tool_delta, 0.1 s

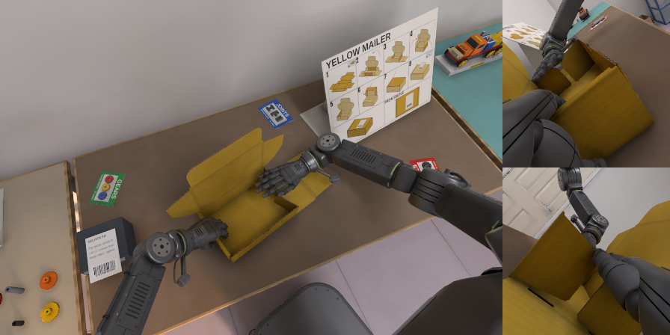R 55 779 319, -53 78 -34, -67 -63 -39, 24, tips 39 88 62, 23 121 82, 3 129 85, -15 122 82, -33 104 71. L -111 771 180, 18 98 6, -77 18 -61, 24, tips 12 -21 104, 17 -58 105, 3 -57 105, -11 -58 102, -23 -62 92. Base. Camera 793, -2 89 46, 100 3 0

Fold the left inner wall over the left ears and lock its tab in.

R502492509501503502505t512495502i500500500r500500500l498490509 L499500501500500500501t500500500i500500500m500501500r500500500l500501499 B500500500
